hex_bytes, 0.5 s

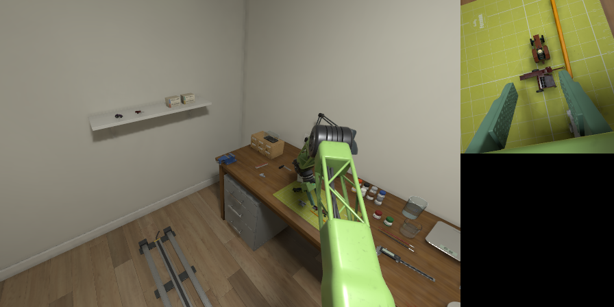R 511 863 839, 34 82 -47, -81 0 -59, 57. Base. Camera 906, 0 53 85, 100 0 0

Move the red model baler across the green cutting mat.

7F17F5987800800800749800800800
